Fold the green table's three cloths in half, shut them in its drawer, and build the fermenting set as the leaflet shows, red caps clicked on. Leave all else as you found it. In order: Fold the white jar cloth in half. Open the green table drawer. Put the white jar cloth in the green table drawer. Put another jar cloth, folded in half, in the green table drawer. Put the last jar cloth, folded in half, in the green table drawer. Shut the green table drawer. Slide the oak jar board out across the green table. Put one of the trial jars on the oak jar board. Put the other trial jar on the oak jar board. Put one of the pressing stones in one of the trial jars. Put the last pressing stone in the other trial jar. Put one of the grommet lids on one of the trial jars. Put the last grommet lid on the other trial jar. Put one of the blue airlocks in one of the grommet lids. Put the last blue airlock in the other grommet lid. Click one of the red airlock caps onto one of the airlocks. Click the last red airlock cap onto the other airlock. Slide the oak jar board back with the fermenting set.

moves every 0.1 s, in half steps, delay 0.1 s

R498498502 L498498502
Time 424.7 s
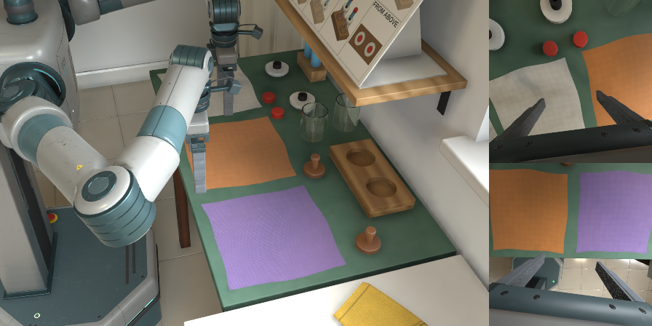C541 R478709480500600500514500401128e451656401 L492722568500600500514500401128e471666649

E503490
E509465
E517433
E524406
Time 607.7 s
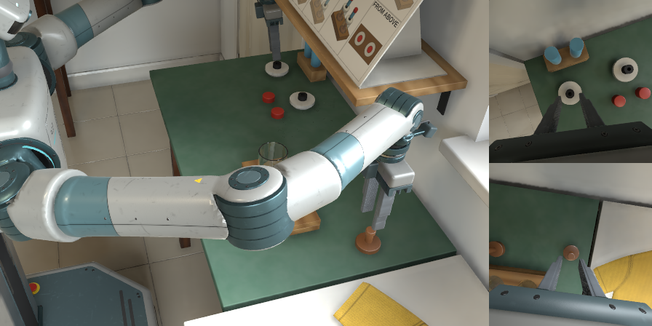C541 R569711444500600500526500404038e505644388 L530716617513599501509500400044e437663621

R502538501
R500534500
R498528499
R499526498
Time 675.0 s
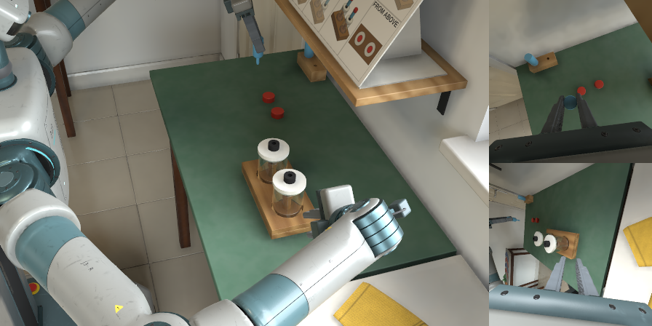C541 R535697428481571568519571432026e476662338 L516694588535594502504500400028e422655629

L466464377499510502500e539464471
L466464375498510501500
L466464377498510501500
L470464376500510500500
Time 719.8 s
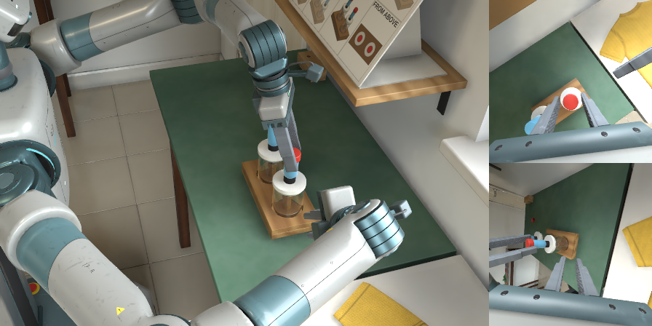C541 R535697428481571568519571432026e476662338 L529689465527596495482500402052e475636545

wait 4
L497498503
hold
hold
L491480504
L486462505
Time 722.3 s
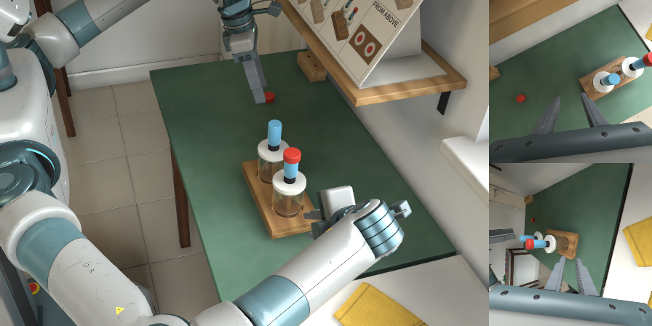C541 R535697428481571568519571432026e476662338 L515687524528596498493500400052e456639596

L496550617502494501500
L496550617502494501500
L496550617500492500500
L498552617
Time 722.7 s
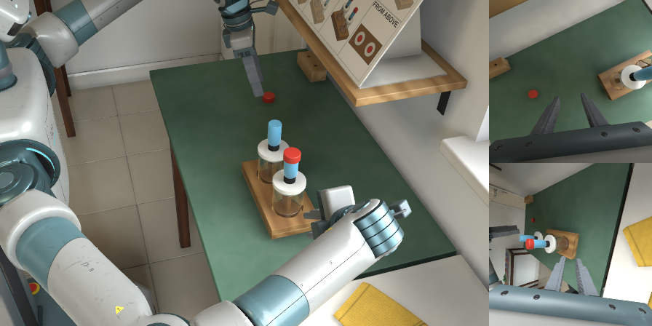C541 R535697428481571568519571432026e476662338 L514695542528596499496500400052e447646609

L505556615500494500500
L511562608
L518566604
L521570603502498501500e465540532
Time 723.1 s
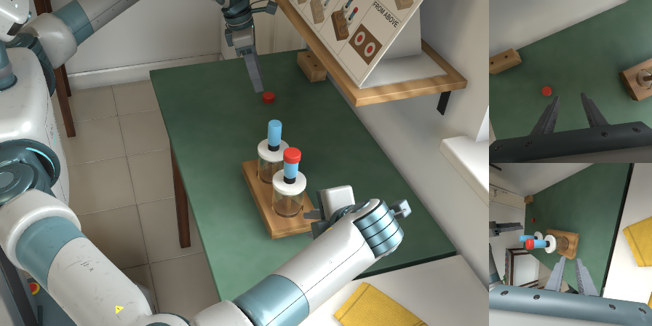C541 R535697428481571568519571432026e475662338 L516705560528596499499500400052e438654619

L521570601
L520568596500496500500
L518558573
L515546547501498498497
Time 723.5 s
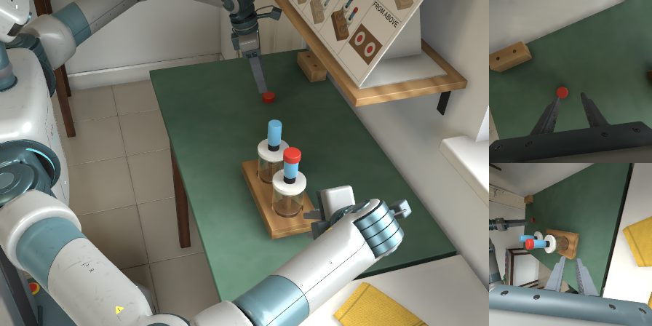C541 R535697428481571568519571432026e476662338 L519716576527596500500500400052e432660624

L512538524
L511534513
L513530507
L509528504
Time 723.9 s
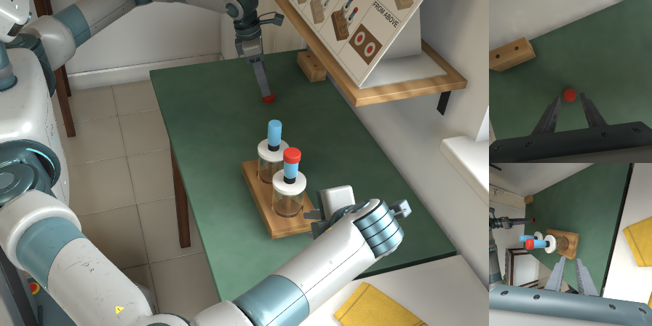C541 R535697428481571568519571432026e476662338 L522723580528596500501500400049e431665625

L508526502
L508524502
L508524500
L508524500
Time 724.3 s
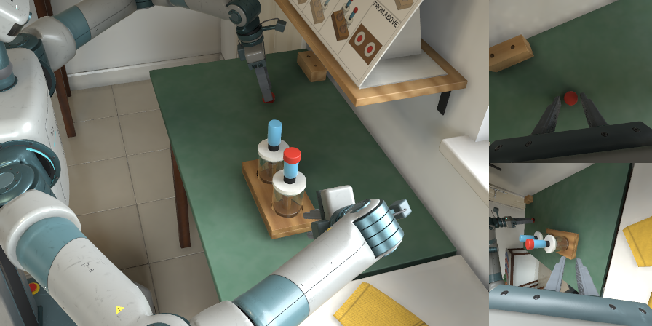C541 R535697428481571568519571432026e476662338 L523727581528596500501500400049e432667625

hold
L502508501
hold
hold
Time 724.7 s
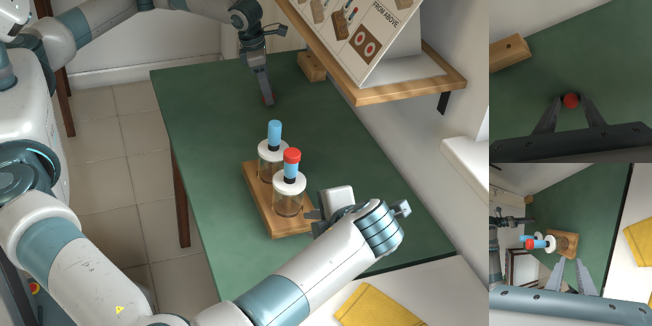C541 R535697428481571568519571432026e476662338 L524730580528596500501500400049e433668624

hold
L498498501500500500460
L498498501500500500460
L498498501500500500460
L498498501500500500490
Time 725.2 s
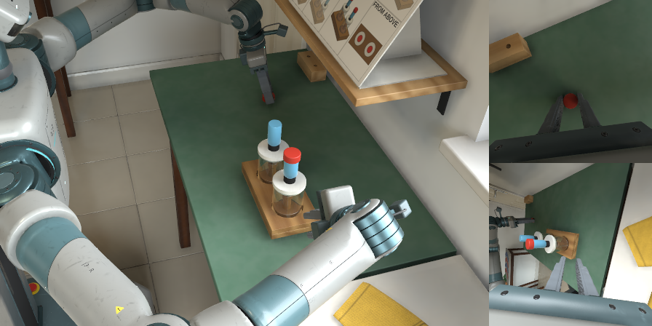C541 R535697428481571568519571432026e476662338 L524730580528596500501500400035e433669624

L498498499500500500490
L498498499500500500490
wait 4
L496488501
L494476500
L492468500
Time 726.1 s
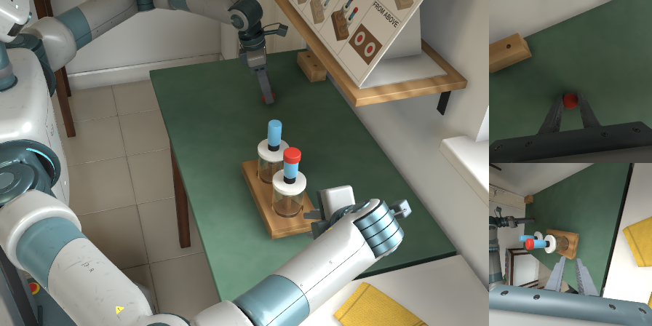C541 R535697428481571568519571432026e476662338 L524729580528596500501500400035e433668624

L489462495
L483446471e506468493
L476430442
L469416420500502500500
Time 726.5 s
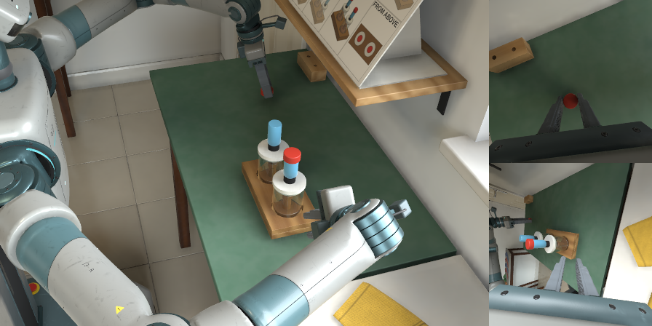C541 R535697428481571568519571432026e476662338 L523722578528596500501500400035e432666624

L466410410
L464406408
L467408405499504502500
L475416398
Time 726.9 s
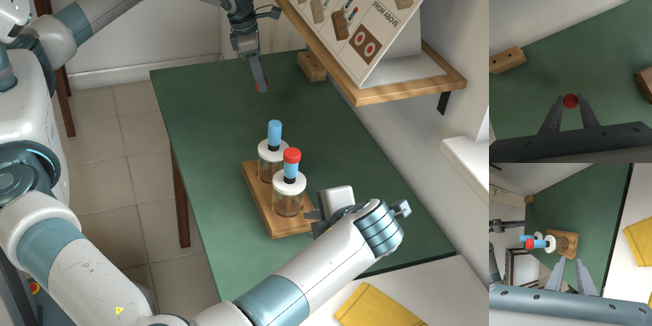C541 R535697428481571568519571432026e476662338 L518708564528596500500500400035e436658621

L483424390e554444444
L492430382500504500500
L496432379
L496434379
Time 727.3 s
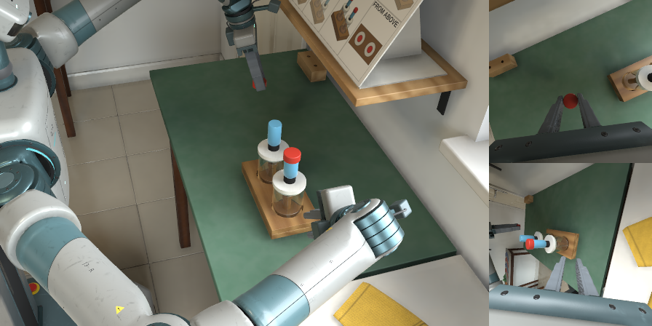C541 R535697428481571568519571432026e476662338 L516695544528596500498501400035e446647610

L498434380498504499500
L498434380
L498438380498504499500e550448410
L505452379500504500500
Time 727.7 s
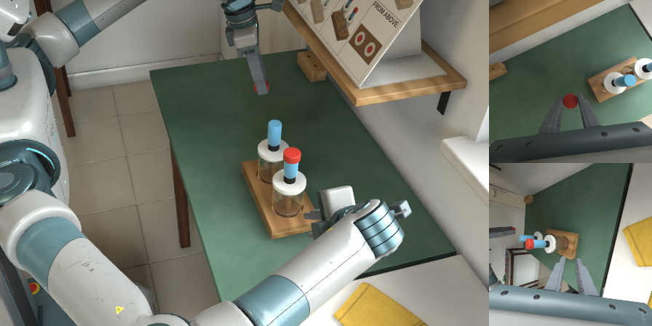C541 R535697428481571568519571432026e476662338 L516686527527596499496500400035e453641600

L511468379500506500500
L519482379498506499500
L521488381498506499500
L519494404
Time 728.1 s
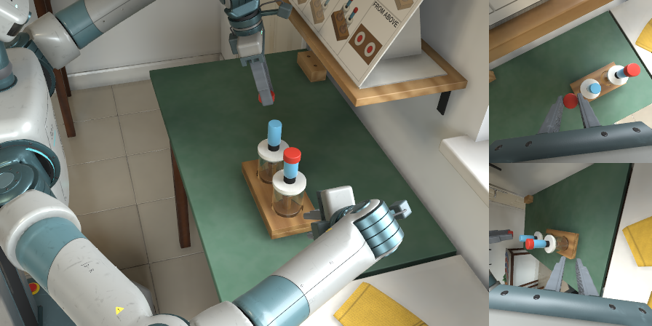C541 R535697428481571568519571432026e476662338 L519681505527596498493500400035e463634581

L513502427
L510506445
L509510457
L506506470
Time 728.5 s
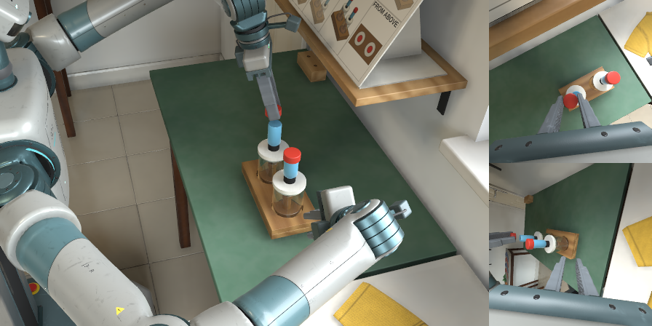C541 R535697428481571568519571432026e476662338 L521681495527596498492500400035e467633573

L502504484
hold
hold
hold
hold
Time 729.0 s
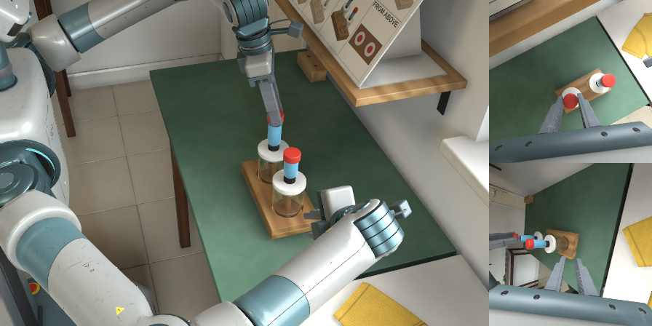C541 R535697428481571568519571432026e476662338 L522682492527596498492500400035e468634570

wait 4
L498502499
L496508499
hold
hold
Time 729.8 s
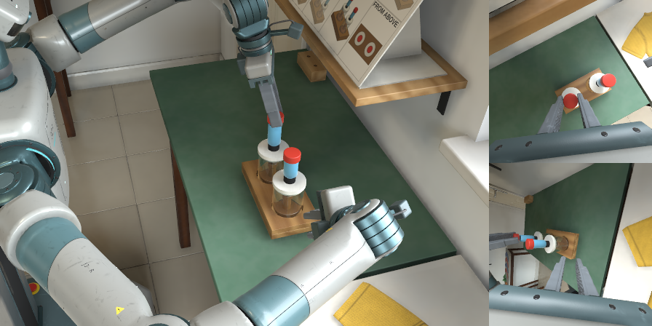C541 R535697428481571568519571432026e476662338 L522683492527596498492500400035e469634570

L498500501
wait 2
L498502501
L498506501
L498508501
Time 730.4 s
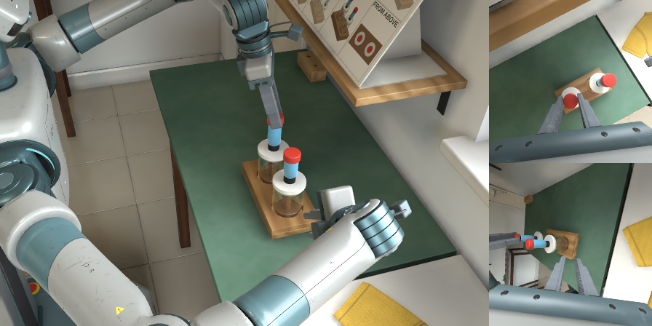C541 R535697428481571568519571432026e476662338 L522684492527596498492500400035e469635570

L498508501e501500498
hold
L498502501
hold
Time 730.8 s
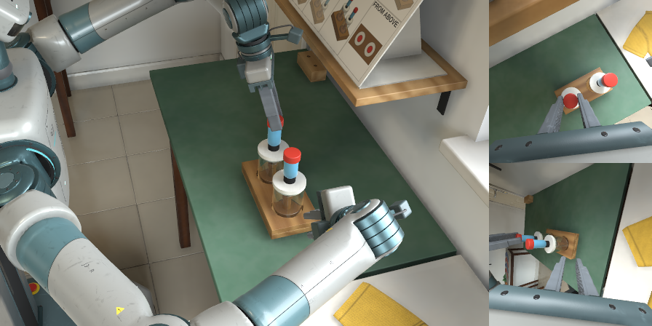C541 R535697428481571568519571432026e476662338 L522685492527596498492500400035e469635570

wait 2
L498500501
L498504501
L498506501
L498508501
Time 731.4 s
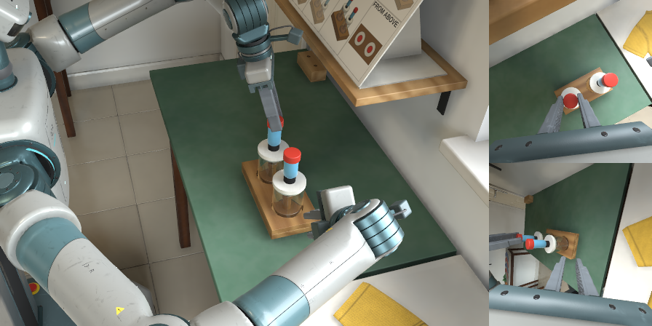C541 R535697428481571568519571432026e476662338 L522686492527596498492500400035e469635570

hold
hold
L498506501
L498510501
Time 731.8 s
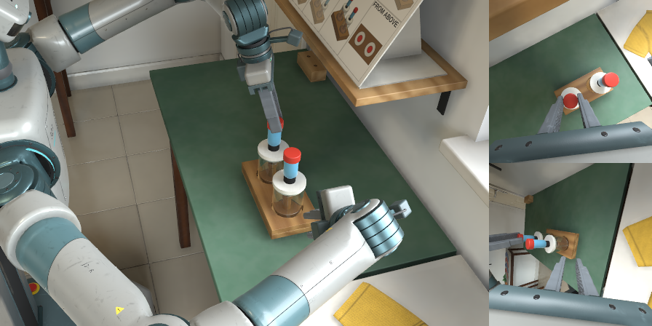C541 R535697428481571568519571432026e476662338 L522686492527596498492500400035e469635570

L498512501
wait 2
L498514501
L498518501
L498520501
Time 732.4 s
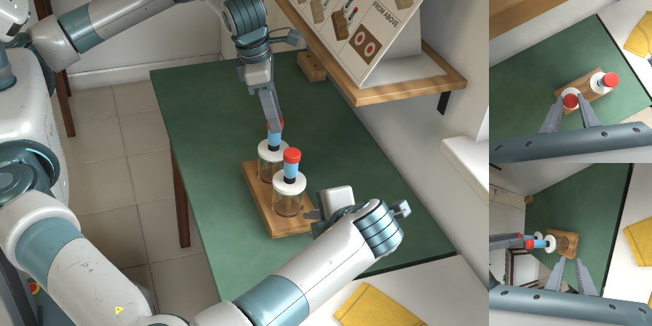C541 R535697428481571568519571432026e476662338 L522687492528596498492500400035e469636570

L498522501
hold
hold
hold
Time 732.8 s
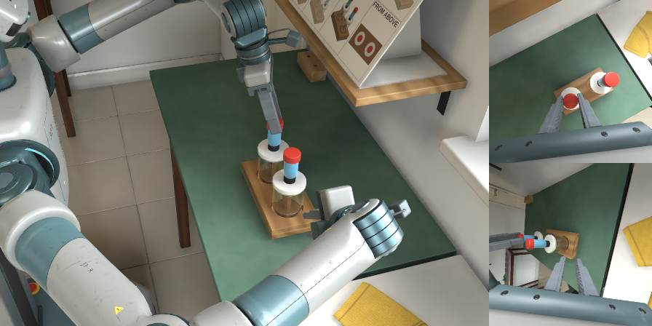C541 R535697428481571568519571432026e476662338 L522687492528596498492500400035e469636570

L498518501
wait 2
L498510501
L498504501
L498496501
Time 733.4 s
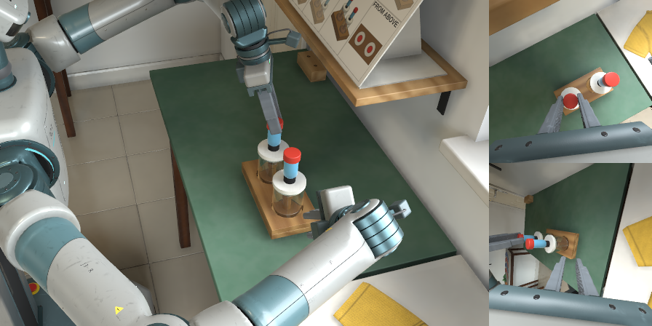C541 R535697428481571568519571432026e476662338 L522687492528596498492500400035e469636570

L498490501
hold
L498490501
hold
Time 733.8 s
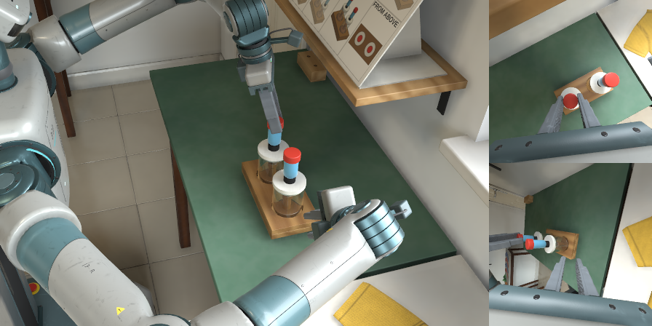C541 R535697428481571568519571432026e476662338 L522687492527596498492500400035e469636570

hold
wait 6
L498504501
L498510501
L498512501
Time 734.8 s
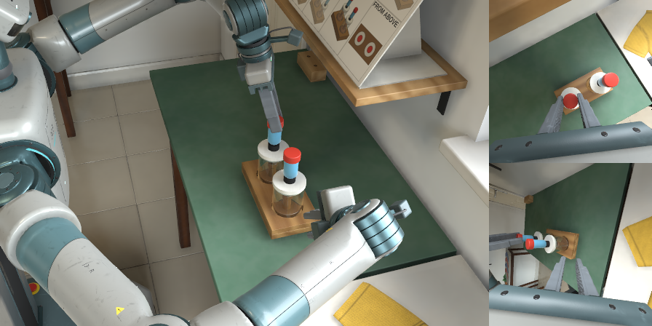C541 R535697428481571568519571432026e476662338 L522686492527596498492500400035e469636570

hold
hold
hold
L498504501500500500519
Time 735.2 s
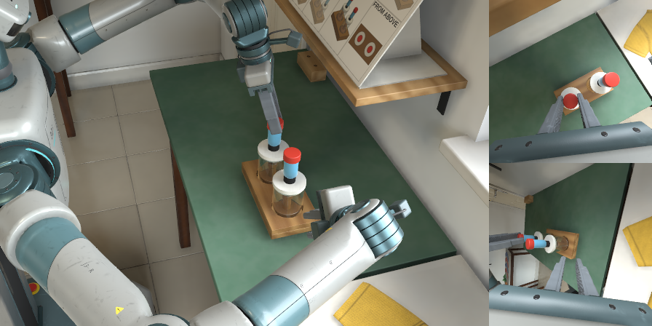C541 R535697428481571568519571432026e476662338 L522687492528596498492500400035e469636570

hold
hold
hold
hold
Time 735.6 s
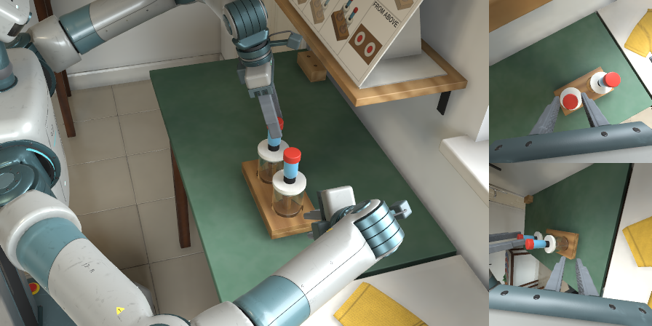C541 R535697428481571568519571432026e476662338 L522688492527596498492500400054e469637570

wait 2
L493480502
L487464503
L482448504
L481446503
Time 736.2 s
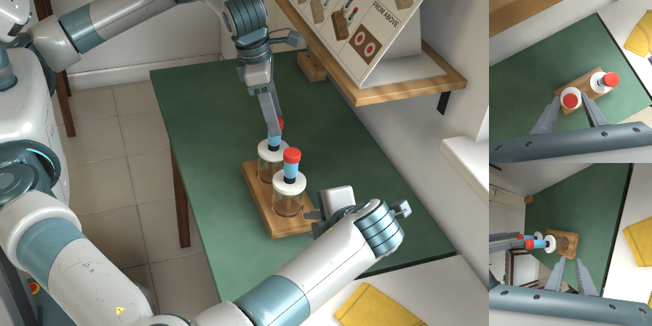C541 R535697428481571568519571432026e476662338 L521686492527596498492500400054e469635570

L485460502
hold
hold
hold
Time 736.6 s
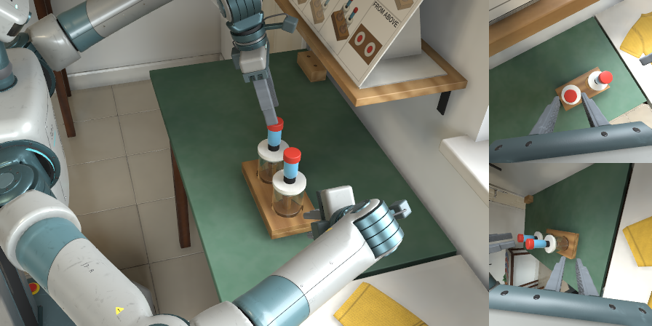C541 R535697428481571568519571432026e476662338 L519679492528596498492500400054e467632570

hold
R477508502494500492505 L484498531500498500500
R456518501488502484509 L470500560500496500500
R440524501481502477500 L457500584e466500576
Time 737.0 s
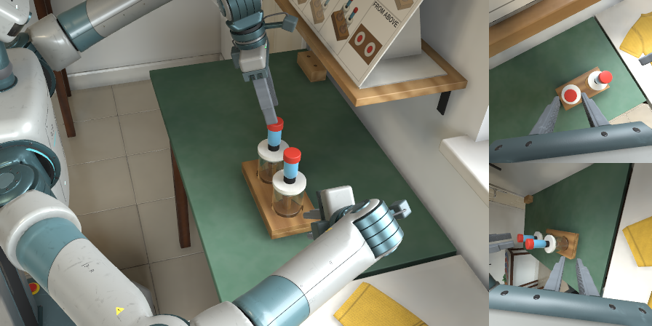C541 R534698428482571568519570431031e475662337 L519679493527596498492500400054e467632571

R434524501480502472505 L453500591500494500500e462506583
R434526501480502472500 L453500593500494500500e458504582
R435528502480502472513 L452502595500494500504
R442530524478504474500 L452506603500494500500
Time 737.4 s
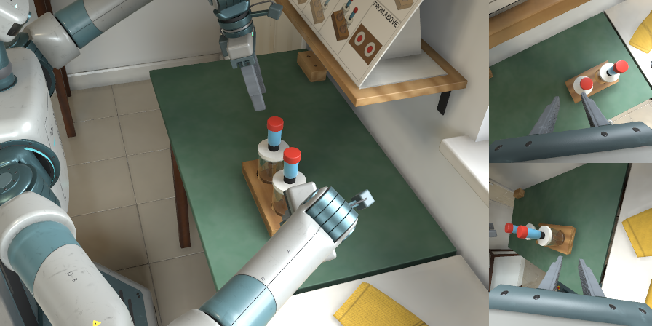C541 R525702428493580560527559424040e467662331 L512679506528596498495500400054e461632584

R449530551476506475512 L449510615502492501504
R456532573473508476500 L447514623501492502500
R460532583474508474513 L449514625499492502504
R462530583474508474500e569460561 L447514625499492502500
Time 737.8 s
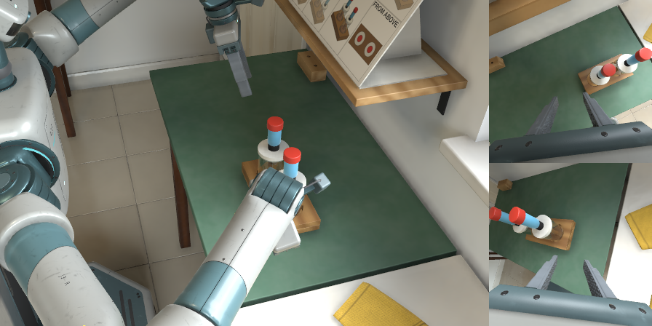C541 R517707434507587549532544416065e466661331 L505681524528596500499500400062e451635599

R462530583474508474512 L447514625500492500504
R461528585474510474500 L447514625502492501500e409528588
R461528585474510474507 L449514623502492501503e406528581
R466532582477510477500 L454516614501492502500
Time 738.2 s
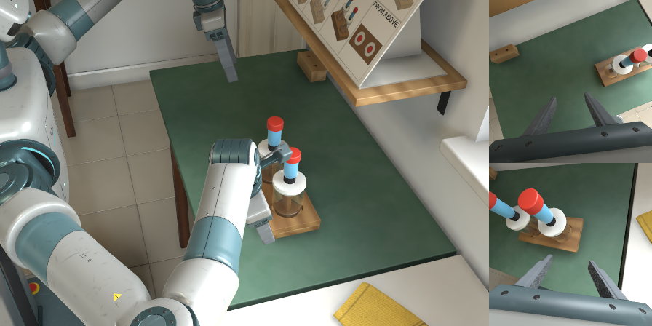C541 R511713447521591534533526409090e478655341 L497683543528596501503500400070e438640615

R475534578481508478507 L459518601499494502504
R480536575485508479500 L466520590500494500500
R482536576487508480506 L468520585500496500503
R482536576487508480500 L469518585502496501500
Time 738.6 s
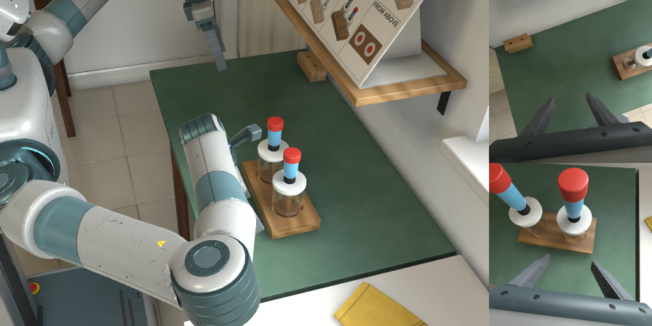C541 R507719460534591522530511405104e493649361 L490686560528596501507499400077e424645625

R485536573486508482500 L471518579502496501500
R494530554491506487500 L477512558
R504524534 L486506531500498500500
R511518515
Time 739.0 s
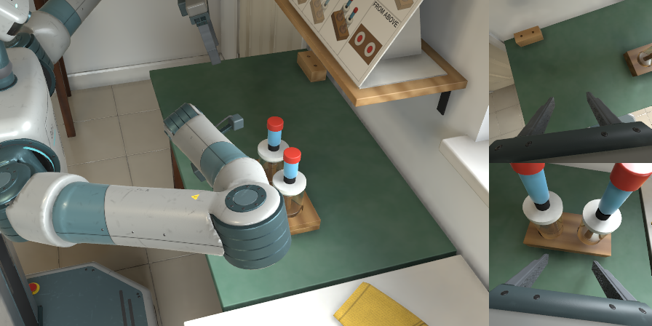C541 R504724471544589513527501404110e504648385 L486689573528596502509500400080e414650632

R513516507e505508512
R509510504
R505504503
R502500501
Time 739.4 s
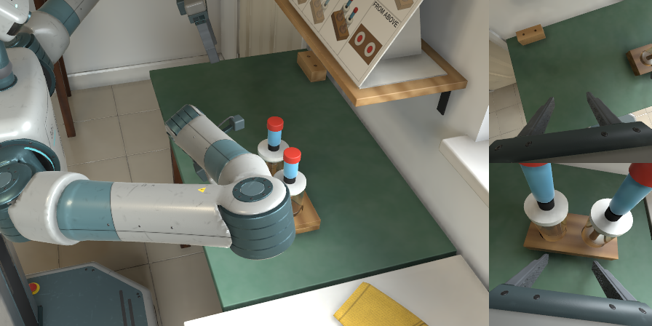C541 R506727474545589512526500404110e506649388 L485690575528596502509500400080e412651632

hold
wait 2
L499498498
R499498496 L499498496
L500498494
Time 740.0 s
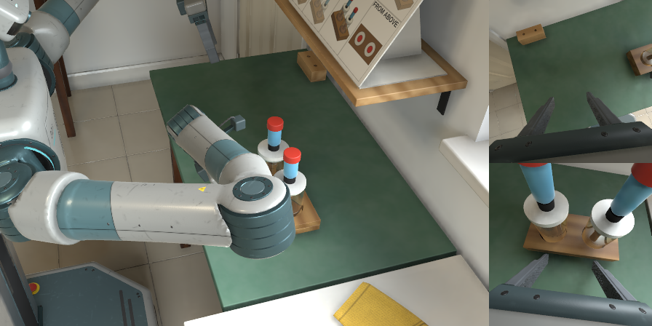C541 R507728474545588513526500404110e506649388 L485690575528596502509500400080e412651632

hold
hold
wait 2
R504500501
R512500503
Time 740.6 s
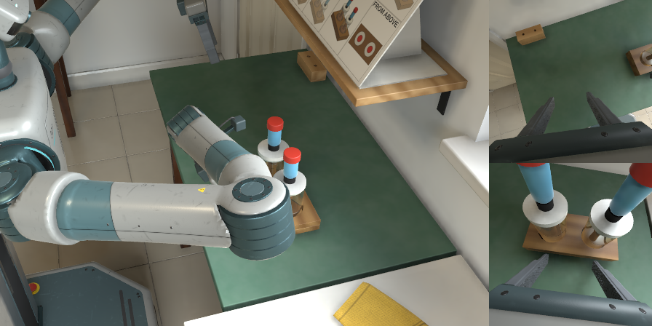C541 R507728473545588513526500404110e506649388 L485690574528596502509500400080e412650632

R517500505
R519498505
R524498504
R531496506
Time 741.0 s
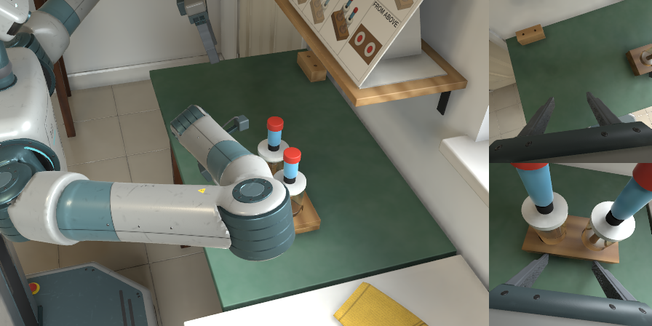C541 R508728474544589512527500404110e506650387 L485690574528596502509500400080e412650632

R537498508
R537500510
R543498511
R546496512
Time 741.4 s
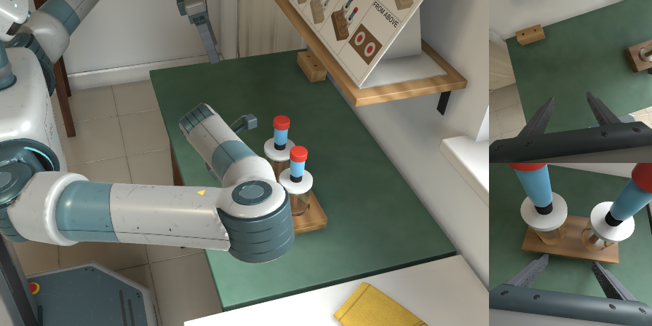C541 R513728475544589512527500404110e506650387 L485690574528596502509500400080e413650632

R552496514
R554498514
R556498515
R556498515
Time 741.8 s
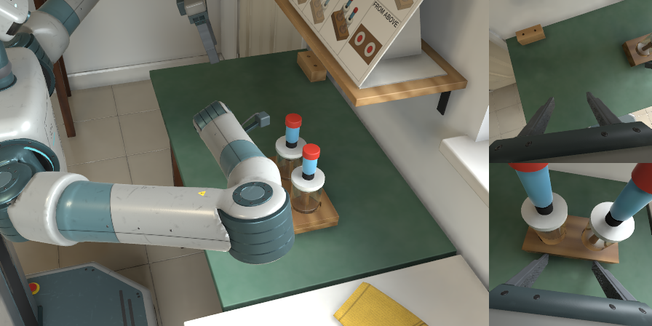C541 R521728477544589512527500404110e506651387 L485690574528596502509500400080e412650632

R556498515
R556498515e503500511
R557498513
R557496513501500496500
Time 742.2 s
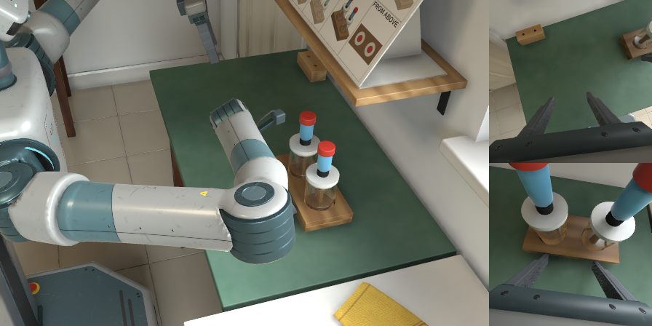C541 R528728480544589512527500404110e507652388 L485690574528596502509500400080e412650632

R555496512
R554498514
R556498515
R556498515
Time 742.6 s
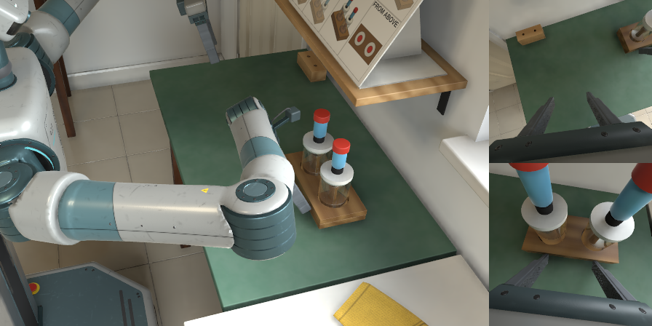C541 R537728482544589512527500404110e507652391 L485690574528596502509500400080e412650632

R556498515
R556496515
R557496513
R557496513
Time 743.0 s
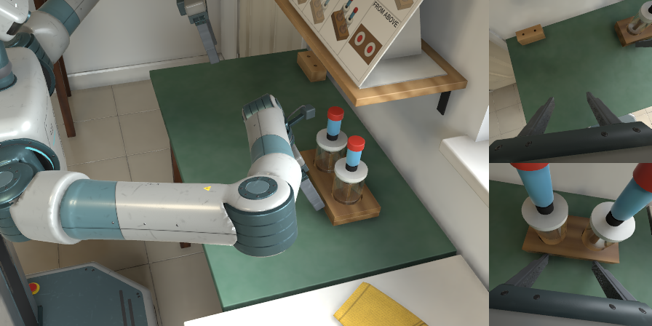C541 R545728484544589512527500404110e508653393 L485690574528596502509500400080e412650632

R555498512
R554498514
R554498514
R554498514
